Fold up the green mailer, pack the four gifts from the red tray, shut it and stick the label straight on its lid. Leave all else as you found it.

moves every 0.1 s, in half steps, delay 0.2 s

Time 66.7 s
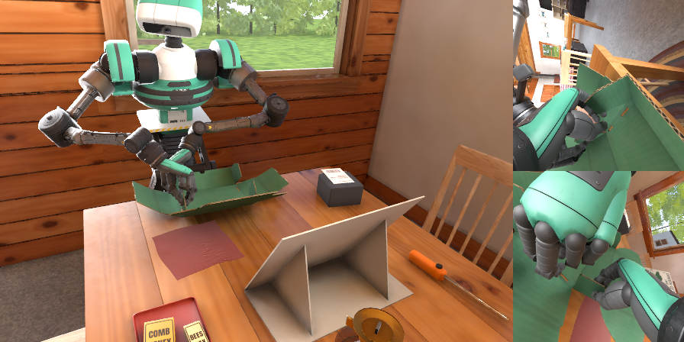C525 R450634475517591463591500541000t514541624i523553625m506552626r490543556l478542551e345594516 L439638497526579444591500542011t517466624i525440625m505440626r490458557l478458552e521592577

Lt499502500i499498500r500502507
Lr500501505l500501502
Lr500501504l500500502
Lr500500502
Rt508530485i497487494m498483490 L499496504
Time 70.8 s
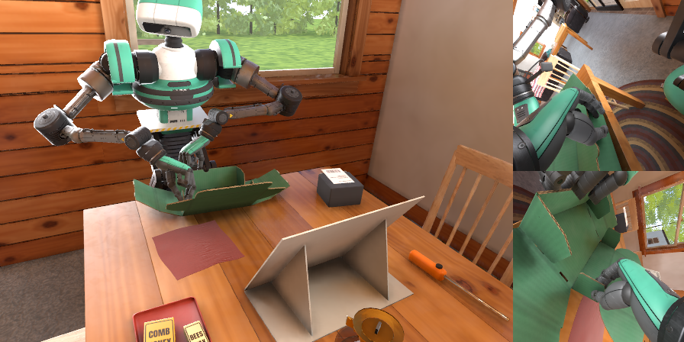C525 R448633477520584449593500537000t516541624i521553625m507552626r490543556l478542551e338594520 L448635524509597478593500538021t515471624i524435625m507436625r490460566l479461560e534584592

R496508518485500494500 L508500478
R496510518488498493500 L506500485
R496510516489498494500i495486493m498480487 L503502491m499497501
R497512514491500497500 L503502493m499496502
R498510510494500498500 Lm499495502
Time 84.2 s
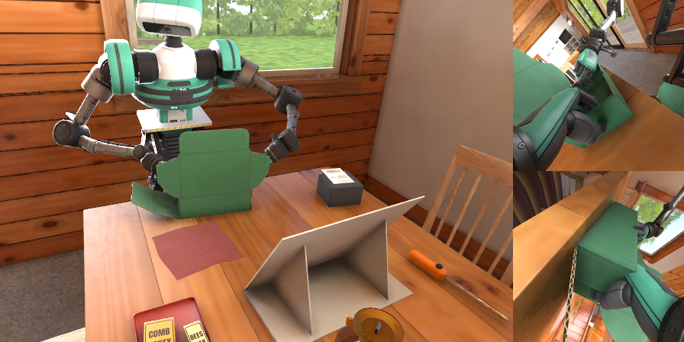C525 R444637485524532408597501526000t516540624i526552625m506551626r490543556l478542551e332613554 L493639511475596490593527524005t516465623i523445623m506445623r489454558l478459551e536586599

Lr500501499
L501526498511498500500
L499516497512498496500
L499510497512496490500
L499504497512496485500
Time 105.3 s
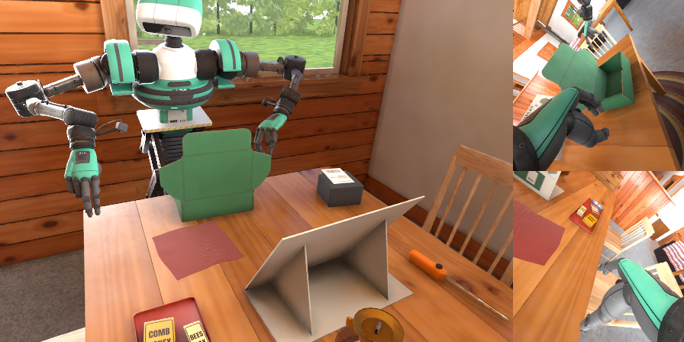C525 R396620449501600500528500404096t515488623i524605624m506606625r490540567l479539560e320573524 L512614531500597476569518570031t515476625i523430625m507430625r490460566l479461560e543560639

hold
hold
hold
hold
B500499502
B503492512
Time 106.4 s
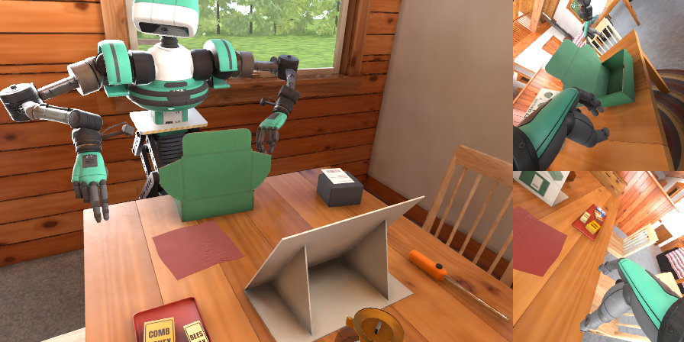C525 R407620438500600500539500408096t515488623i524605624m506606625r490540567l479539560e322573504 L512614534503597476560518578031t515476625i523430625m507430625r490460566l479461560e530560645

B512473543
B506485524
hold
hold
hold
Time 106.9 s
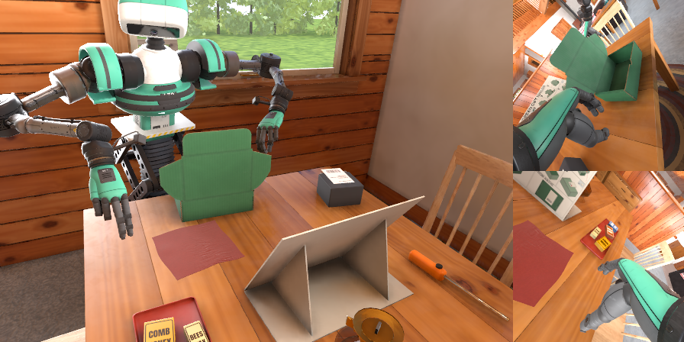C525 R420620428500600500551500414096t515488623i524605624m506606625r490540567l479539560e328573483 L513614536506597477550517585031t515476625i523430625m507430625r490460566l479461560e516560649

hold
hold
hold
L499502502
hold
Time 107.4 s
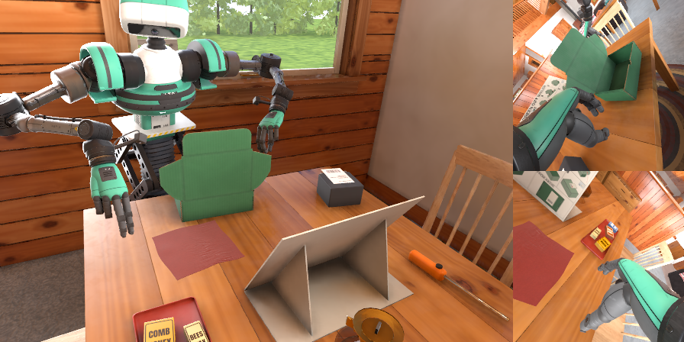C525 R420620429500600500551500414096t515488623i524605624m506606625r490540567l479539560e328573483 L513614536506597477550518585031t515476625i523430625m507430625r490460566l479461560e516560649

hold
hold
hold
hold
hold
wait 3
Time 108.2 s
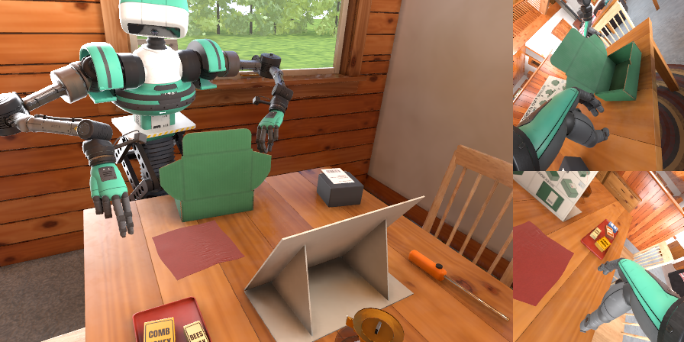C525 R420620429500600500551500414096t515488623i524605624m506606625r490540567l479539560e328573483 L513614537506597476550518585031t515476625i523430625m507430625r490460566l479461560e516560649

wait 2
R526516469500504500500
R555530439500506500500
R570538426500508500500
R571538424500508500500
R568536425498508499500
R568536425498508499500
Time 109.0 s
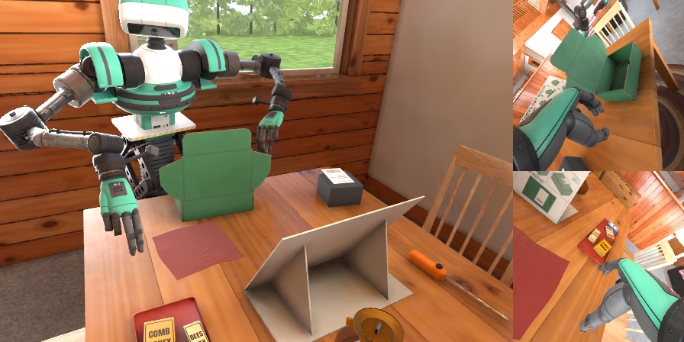C525 R433627415500600501546501411096t515488623i524605624m506606625r490540567l479539560e346584478 L513614537506597477550518585031t515476625i523430625m507430625r490460566l479461560e516560649

R569536423498508499500
R565534428498508499500
R542522456
R516510485
hold
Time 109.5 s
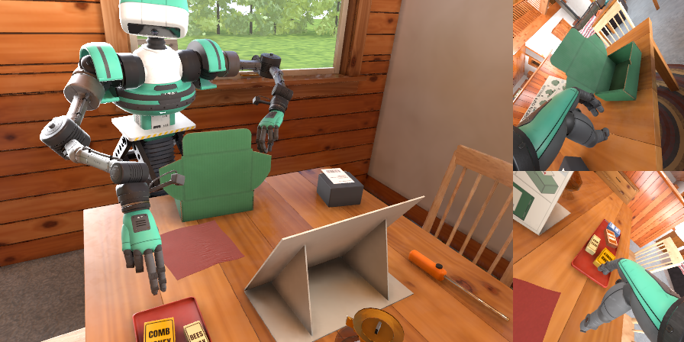C525 R449635399500600501541501409096t515488623i524605624m506606625r490540567l479539560e373586476 L513614537506597477550518585031t515476625i523430625m507430625r490460566l479461560e516560649

hold
hold
hold
R501502498
R501500498
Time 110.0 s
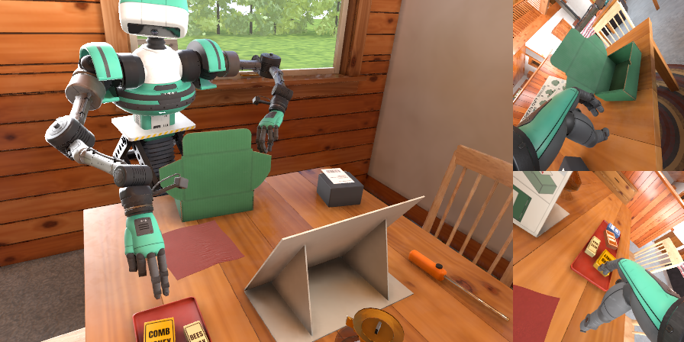C525 R449635398500600500541500409096t515488623i524605624m506606625r490540567l479539560e373586476 L513614537506597476550518585031t515476625i523430625m507430625r490460566l479461560e516560649

hold
hold
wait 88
R504526501
R507550503
R507556503e513506505
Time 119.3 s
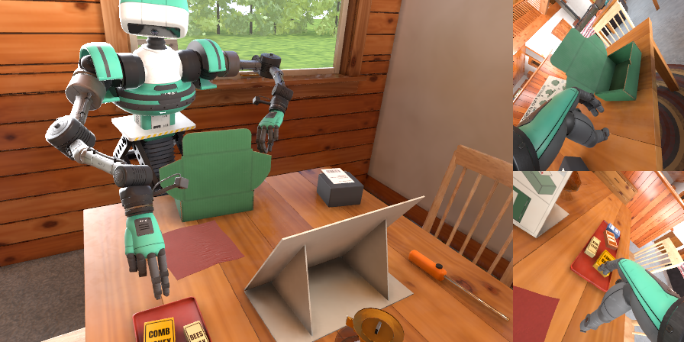C525 R449635398500600500541500409096t515488623i524605624m506606625r490540567l479539560e374586476 L513614537506597476550518585031t515476625i523430625m507430625r490460566l479461560e516560649

R504540500e507502503
R500520500
R499510502
hold
hold
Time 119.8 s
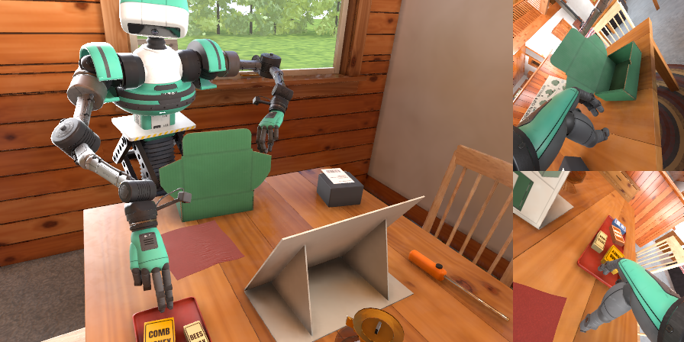C525 R450645398500600500541500409096t515488623i524605624m506606625r490540567l479539560e376588477 L513614537506597477550518585031t515476625i523430625m507430625r490460566l479461560e516560649

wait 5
R500510500
R500516500
R500516500
hold
hold
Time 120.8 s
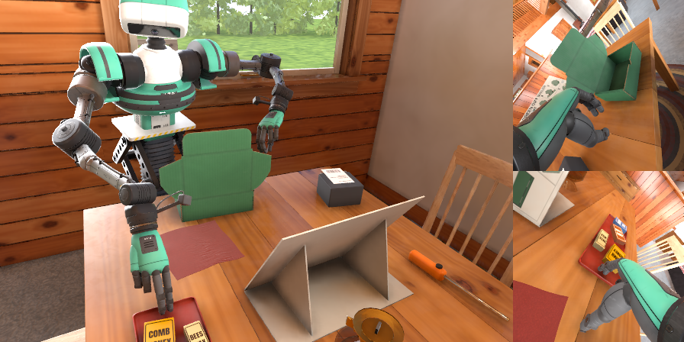C525 R450647398500600500541500409096t515488623i524605624m506606625r490540567l479539560e377589478 L513614537506597476550518585031t515476625i523430625m507430625r490460566l479461560e516560649

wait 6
R500506500
R500510500
hold
hold
hold
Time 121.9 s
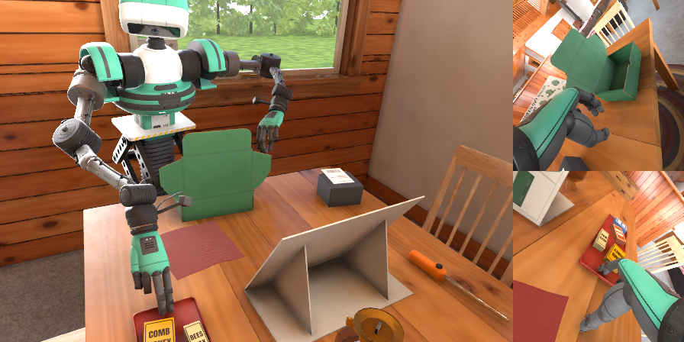C525 R450647398500600499541499409096t515488623i524605624m506606625r490540567l479539560e377589478 L513614537506597476550518585031t515476625i523430625m507430625r490460566l479461560e516560649

Rm500500501
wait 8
R484510509504498501500
R467510520504496501500
R439510533502492501500
R419508545502490501500m500496501
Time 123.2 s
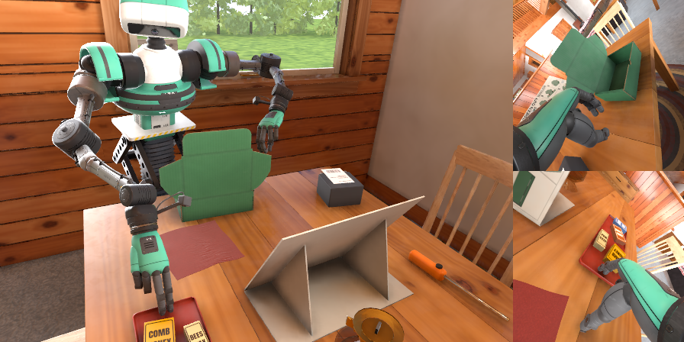C525 R449647399500600499542499409096t515488623i524605624m507610625r490540567l479539560e372590478 L513614537506597476550518585031t515476625i523430625m507430625r490460566l479461560e516560649

R425508540504492501500i499497501m500495501
R448508530506494502500m500494501
R475508516i499497501m499494501
Ri499497501
Rm499494501
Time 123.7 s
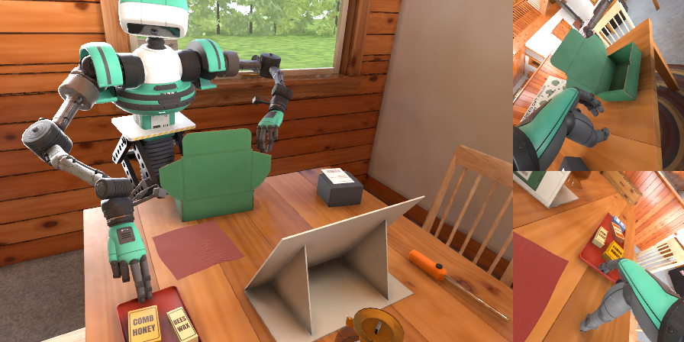C525 R434647407501600499548498412096t515488623i524607624m507609625r490540567l479539560e352591480 L513614537506597476550518585031t515476625i523430625m507430625r490460566l479461560e516560649

Ri500496501
Rm499493501
hold
Ri500496501
hold
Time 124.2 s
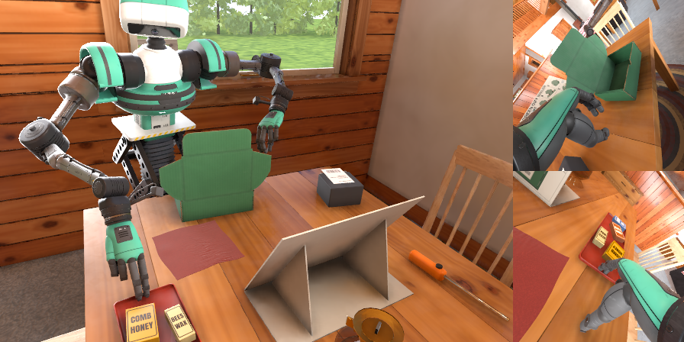C525 R433647408501600499548499412096t515488623i524606624m506607625r490540567l479539560e352591480 L513614537506597476550518585031t515476625i523430625m507430625r490460566l479461560e516560649

Rm500494502
Ri500496501
Ri499494502
Ri499493502
Ri499491503
hold
Ri499491502
Ri500491502
hold
Ri500492502m500498500
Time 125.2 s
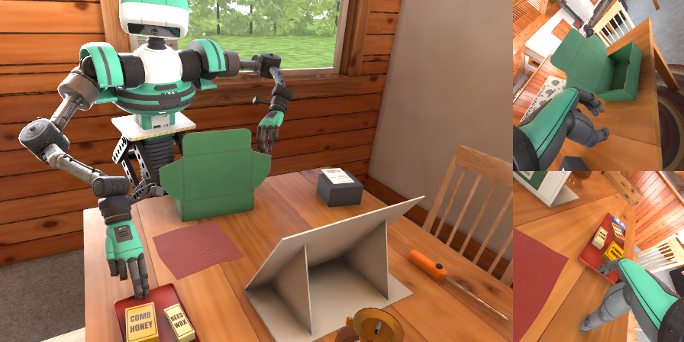C525 R433647408501600499548499412096t515488623i523602625m506604626r490540567l479539560e352591480 L513614537506597476550518585031t515476625i523430625m507430625r490460566l479461560e516560649

Ri499491502
Ri499491502m500499500
Ri499491502m500500501
Rm500501501
Rm500502501
hold
Rm500503500
Rm500504499
hold
Rm500503499
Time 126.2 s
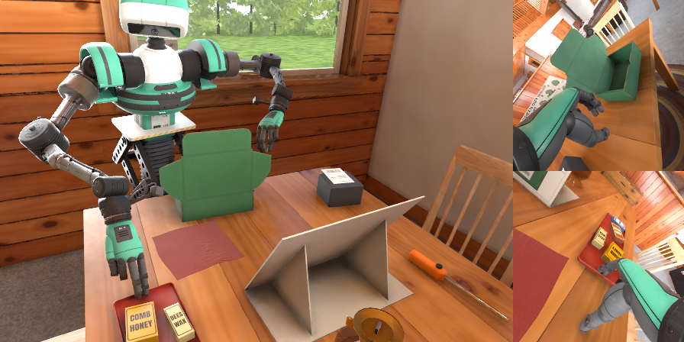C525 R433647408501600499548499412096t515488623i523601626m506604626r490540567l479539560e352591480 L513614537506597476550518585031t515476625i523430625m507430625r490460566l479461560e516560649

Rm500502500
Ri500491502
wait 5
Rm500499500
hold
hold
hold
Rm500499501
R496510505
R491510514
R481510527
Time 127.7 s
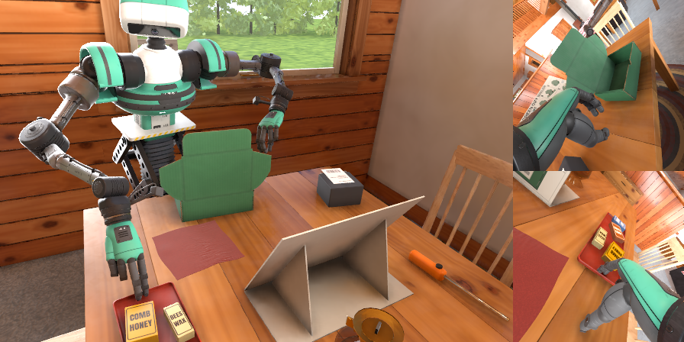C525 R433647408501600499548499412096t515488623i523600626m506607625r490540567l479539560e352591480 L513614537506597476550518585031t515476625i523430625m507430625r490460566l479461560e516560649

R468510546
R458510561e433480513
R451510569i499493501
R450510571
R451510574
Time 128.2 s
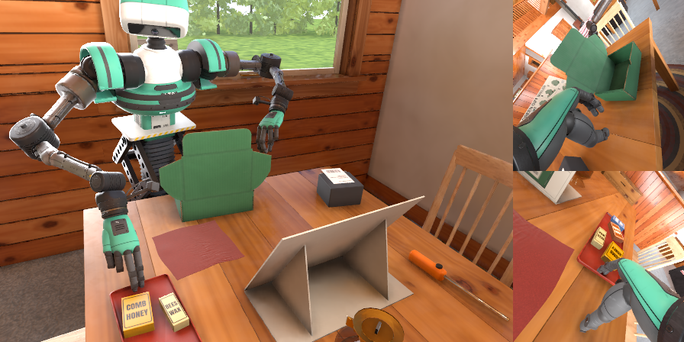C525 R427647417501600499548498412096t515488623i523599626m506606625r490540567l479539560e339587483 L513614537506597476550518585031t515476625i523430625m507430625r490460566l479461560e516560649

R453510574i499493501
R455510575i500493502
R458510574i500492502
R457510576i500493501
R459510576507502503500
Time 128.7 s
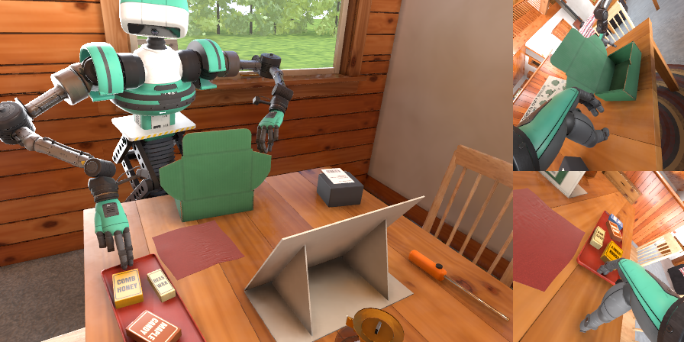C525 R415647435501600498547498412096t515488623i523598626m506607625r490540567l479539560e324577488 L513614537506597476550518585031t515476625i523430625m507430625r490460566l479461560e516560649

R459504575518502509500i500494501
R462496569532502518500i500493502
R463490565544502525500
R465486564552502528500i500493501m499497501
R467488565550502525500i500494501m499496501
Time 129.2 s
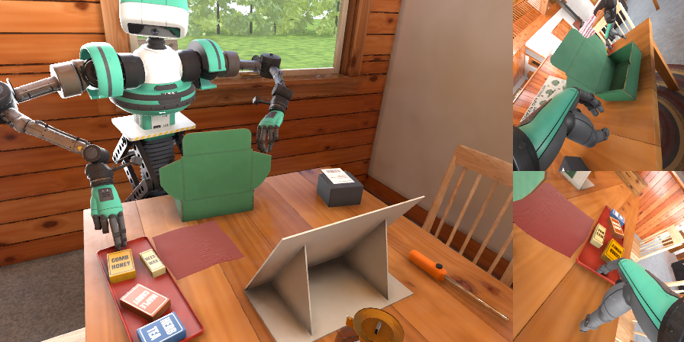C525 R405644453494599510546512412096t515488623i523598626m507608625r490540567l479539560e318565489 L513614537506597476550518585031t515476625i523430625m507430625r490460566l479461560e516560649

R469494567545500521500i500496500
R467498571536500518500i500498500m500496501
R468502574527502512500
R473506560518502509500i500497501
R479504544m500499501
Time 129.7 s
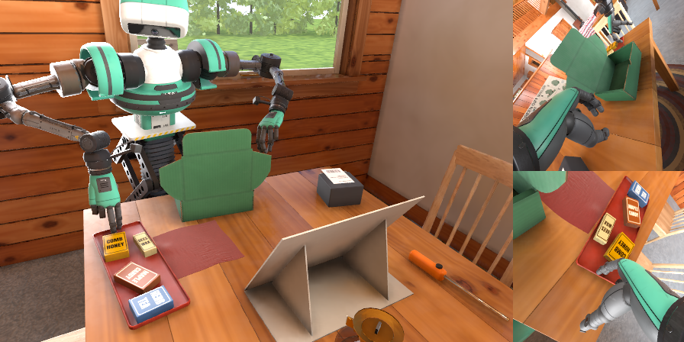C525 R397639469478588542540547421096t515488623i523596626m506605625r490540567l479539560e317561490 L513614537506597476550518585031t515476625i523430625m507430625r490460566l479461560e516560649

R488482526m500501501
R493456512i500499500m500502501
R499438502i500504499m500502500
R500438500i500510498
R500462500i500510498
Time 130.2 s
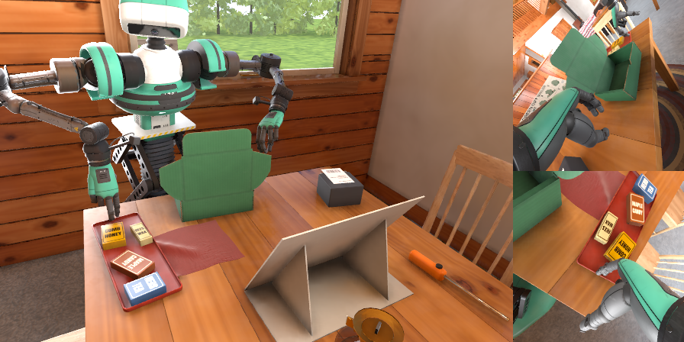C525 R394633477476585547538552424096t515488623i523594627m506605626r490540567l479539560e315553491 L513614537506597477550518585031t515476625i523430625m507430625r490460566l479461560e516560649

hold
R500502500
hold
hold
hold
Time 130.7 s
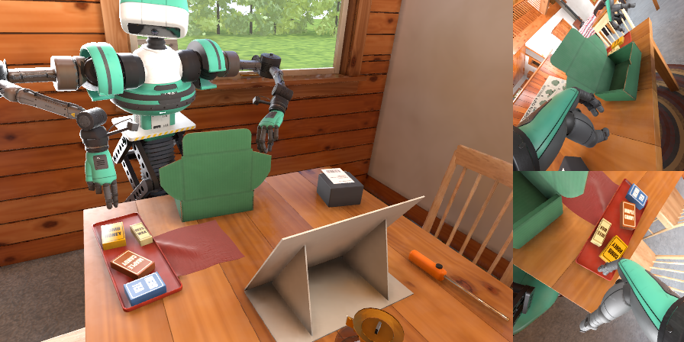C525 R394626477476585547538553424096t515488623i523604625m506606626r490540567l479539560e314550492 L513614537506597476550518585031t515476625i523430625m507430625r490460566l479461560e516560649

hold
R500502500
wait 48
R514504480496478494500t500505501i500499500
R526506459490454486500t500511501i500494500m500494499
R532506448487444482500t500514501i501490500m500489499
R532506448487444482500t500506500i501491499m500489499
R530508449487444482500t500505500i500497499m500494500
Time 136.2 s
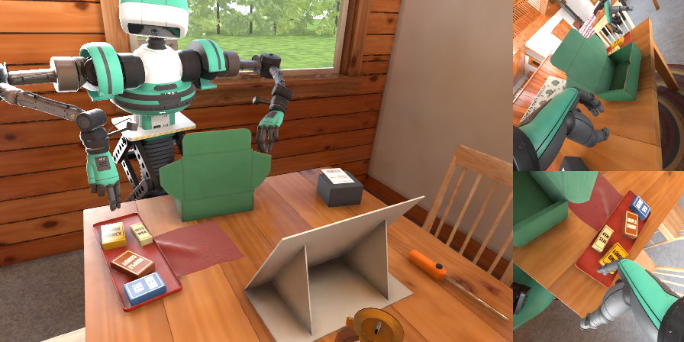C525 R397626471473588538556547432089t515496624i523598626m506602625r490540567l479539560e315554491 L513614537506597476550518585031t515476625i523430625m507430625r490460566l479461560e516560649

R529508451485442482500i500497500m500495501
R530506449485442482500t500507500m500497500r500500499
R528506448487444484500t500501500i500498500m500497500
R528508448487444484500
R528508448487444482500
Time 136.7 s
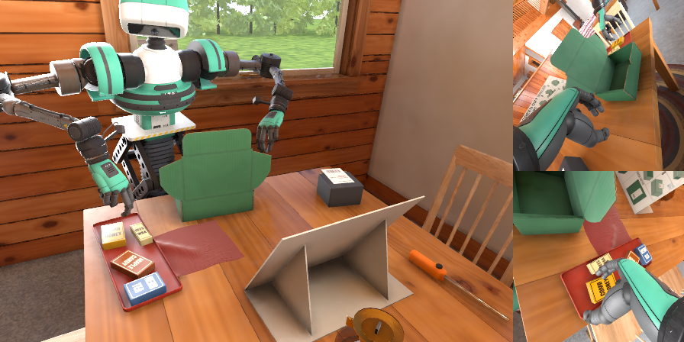C525 R405628457474596513589529465071t515505624i524590625m506591625r490540566l479539560e318563489 L513614537506597476550518585031t515476625i523430625m507430625r490460566l479461560e516560649

R526508448485442482500e524534488
R526508448485442482500e528536487
R526508448487442482500e535542485
R526510448487444484500
R525510445485444484500
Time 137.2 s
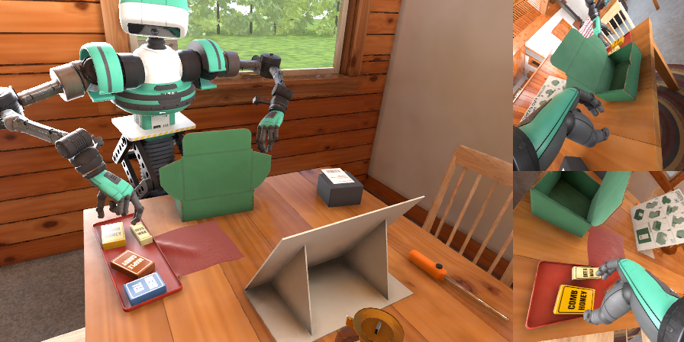C525 R413630443489599492599512512072t515504624i524590625m506590625r490540566l479539560e326574485 L513614537506597476550518585031t515476625i523430625m507430625r490460566l479461560e516560649

R525508445485442484500
R523508444487442482500
R524510443487442482500
R524510443485444484500
R522510446486448486500
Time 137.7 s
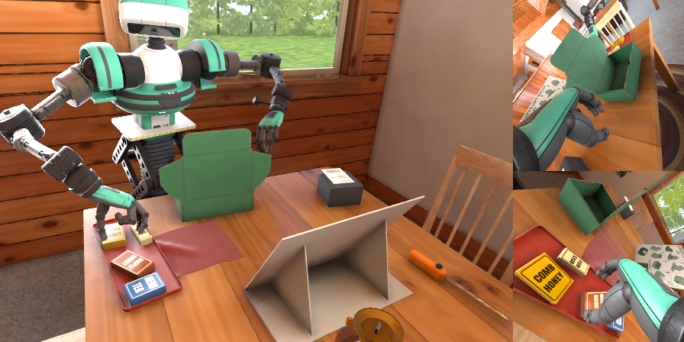C525 R420631428512597481581501559072t515504624i524590625m506590625r490540566l479539560e342584480 L513614537506597476550518585031t515476625i523430625m507430625r490460566l479461560e516560649

R514506467491466490500
R505504487
hold
hold
hold
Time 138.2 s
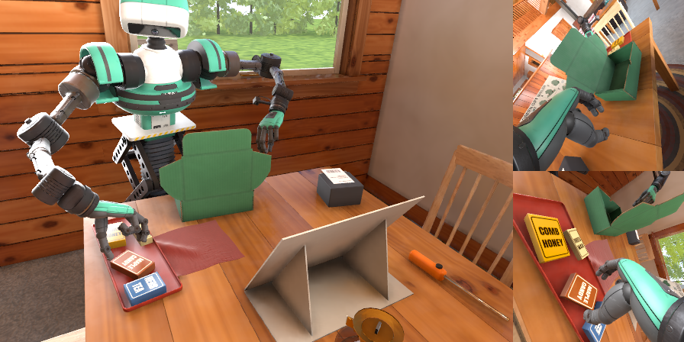C525 R425633420528594480560499580072t515504624i524590625m506590625r490540566l479539560e355585476 L513614537506597477550518585031t515476625i523430625m507430625r490460566l479461560e516560649

R500502500
R504516500
R512540496
R515556495
R508554496
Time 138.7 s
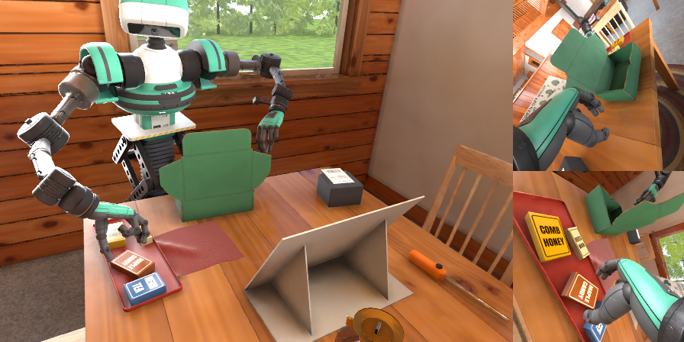C525 R426636419528594480560500580072t515504624i524590625m506590625r490540566l479539560e357586477 L513614537506597476550518585031t515476625i523430625m507430625r490460566l479461560e516560649

R503540499
hold
hold
hold
hold
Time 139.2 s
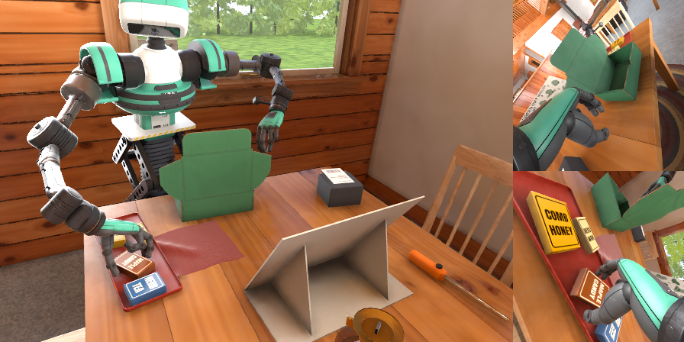C525 R427644419528594480560500580072t515504624i524590625m506590625r490540566l479539560e360588477 L513614537506597476550518585031t515476625i523430625m507430625r490460566l479461560e516560649

Rt500503500i500496500m501497500
Rt500505500i500494500m501495500
Rt500506500i500494500m500495500
Rt500505500i500494500m500495500
Rt500505500i500495500m500495500
Rt500505500i500495500m500495500
Rt500504500i500495500m500495500
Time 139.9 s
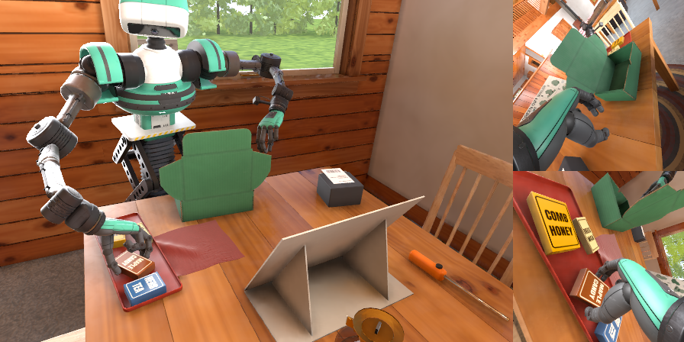C525 R427644419528594480560500580058t515510624i524582625m506584625r490540566l479539560e360588477 L513614537506597476550518585031t515476625i523430625m507430625r490460566l479461560e516560649

Rt499500500i500499500m499500500
Rt500505500i500499500m500499500l500500499
Rt500510499i500497500m500497499r500500497l500500498
Rt501513499i499495500m500495499l501500497
Rt501511499r500500497
Rt501512499i499493499m500493499r500500497l501501498
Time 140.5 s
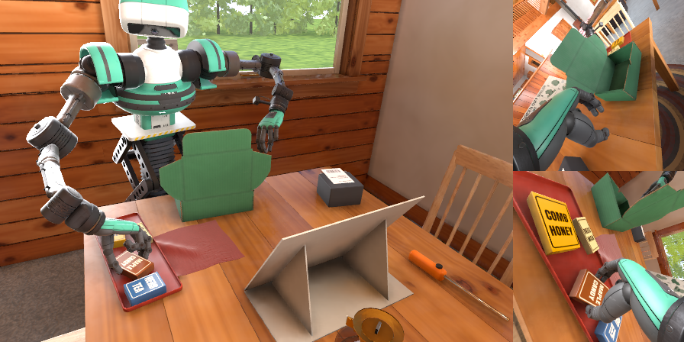C525 R427644419528594480560500580052t515513624i524579625m506581625r490540564l479540558e360588477 L513614537506597476550518585031t515476625i523430625m507430625r490460566l479461560e516560649

Rr500500497l501500498
Ri500493499r500500497l500500498
Rr500500497l500500498
hold
Rr500501498l500501498
R497498501
R494472504
R490442509t500512499r500501498l500501498
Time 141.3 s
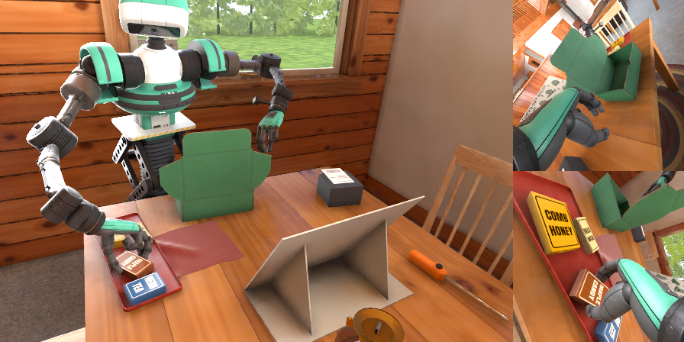C525 R427644419528594480560500580052t515513624i524579625m506581625r490540558l478541553e360588477 L513614537506597476550518585031t515476625i523430625m507430625r490460566l479461560e516560649

R483430522e444478501
R473434539500504500500
R459444564500506500500r500502499
R451450584502508501500
R452460601504512501500
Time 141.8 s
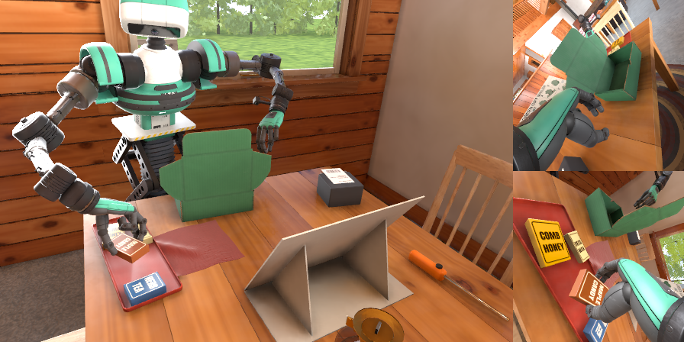C525 R422629425527594478562500579052t515513624i524578625m506580625r490541556l478542551e343583479 L513614537506597477550518585031t515476625i523430625m507430625r490460566l479461560e516560649

R459466609507514505500
R474476614512514509500
R488484617517516513500
R505494619521518518500
R516498617523520519500
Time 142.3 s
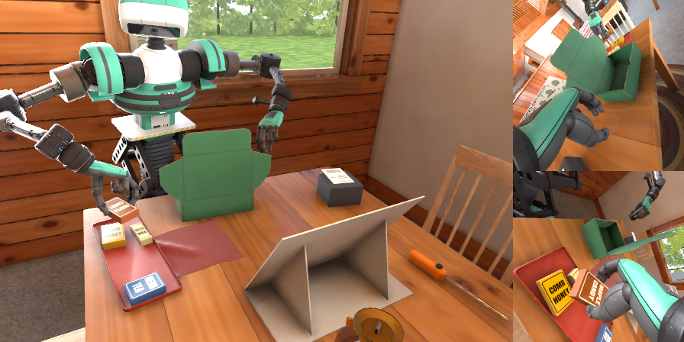C525 R412620451520596480570500571052t515513624i524578625m506580625r490543556l478542551e319565488 L513614537506597476550518585031t515476625i523430625m507430625r490460566l479461560e516560649

R532502608520520516500
R545502596515520512500
R565502582506518507500e532564484
R581504569499518502500
R599504556491516495500
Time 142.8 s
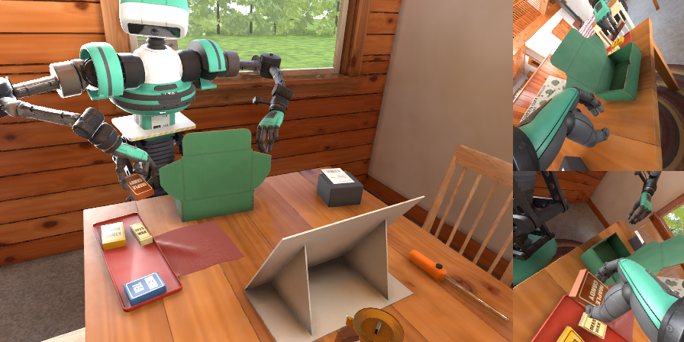C525 R419619479503600494581501558052t515513624i524578625m506580625r490543556l478542551e321568488 L513614537506597477550518585031t515476625i523430625m507430625r490460566l479461560e516560649

R610502548486516491500
R616502543485514488500
R617502541485514488500
R618504540483516489500
R619504540483516489500
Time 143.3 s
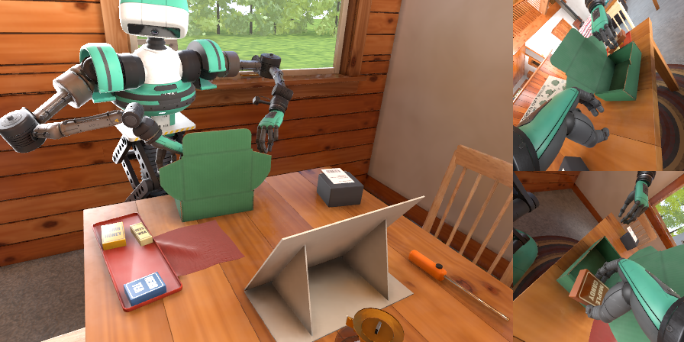C525 R446619493506599484588502547052t515513624i524578625m506580625r490543556l478542551e344591483 L513614537506597477550518585031t515476625i523430625m507430625r490460566l479461560e516560649

R619506540483514487500
R609506539483514487500
R569504526
hold
hold
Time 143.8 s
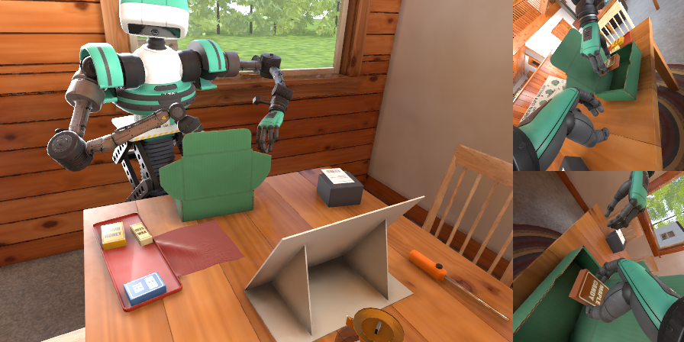C525 R476620503511594469594500535052t515513624i524578625m506580625r490543556l478542551e373601485 L513614537506597477550518585031t515476625i523430625m507430625r490460566l479461560e516560649

R497504497
R500510496
R501542492
R501578485
R500594489498498499500
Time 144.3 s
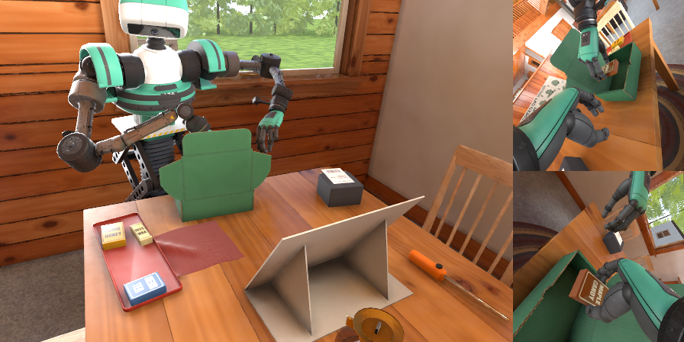C525 R477621503512594468594500534052t515513624i524578625m506580625r490543556l478542551e372602486 L513614537506597476550518585031t515476625i523430625m507430625r490460566l479461560e516560649

R500592496
R500574500
R500554500
R500528500
R499512502
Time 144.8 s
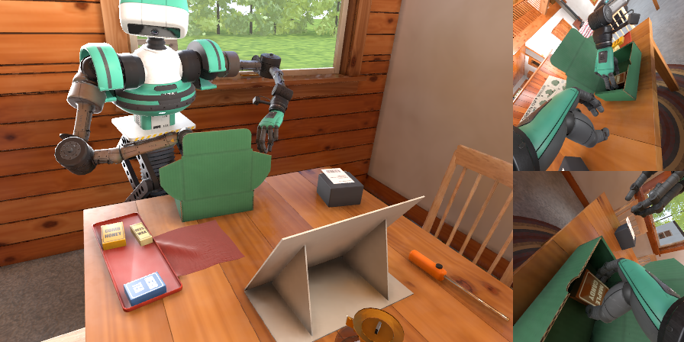C525 R477642501512594468594500535052t515513624i524578625m506580625r490543556l478542551e367607490 L513614537506597476550518585031t515476625i523430625m507430625r490460566l479461560e516560649

hold
Rt502512499
Rt502509499i499496499m500496499
Rt501503500i500499500m500499500
Rt500499500i500501500m500501500
Rt500499500i500501500m500501500
Rt500499500i500502500m500502500
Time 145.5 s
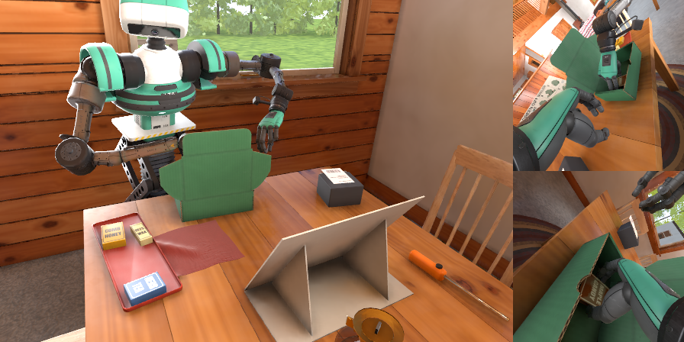C525 R477644501512594468594500535054t514512624i524579625m506581625r490543556l478542551e367607491 L513614537506597476550518585031t515476625i523430625m507430625r490460566l479461560e516560649

Rt500498500i500503500m500503500
Rt500495500i500507500m500505500r500499502l500499501
Rt501494500i500507500m500505500r500497503
Rt501496500r500498506l501498505
Rr500499504l501499504
Rr500500503
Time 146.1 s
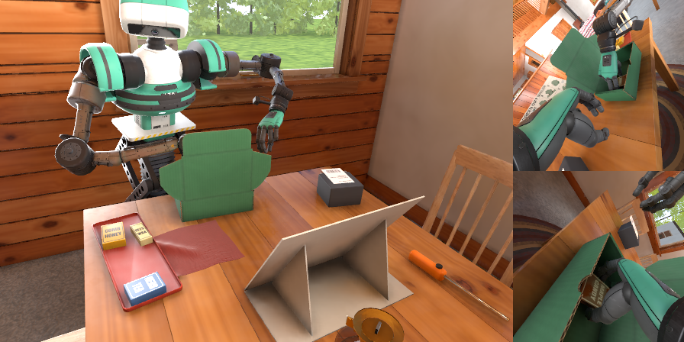C525 R477645501512594468594500535066t515506624i524587625m506587625r490540558l478541552e367607491 L513614537506597476550518585031t515476625i523430625m507430625r490460566l479461560e516560649

Rr500500502l500499504
R500496500r500500502l500499504
R499464502r500500502
R499432502r500500502
R495416502502502501500r500500502
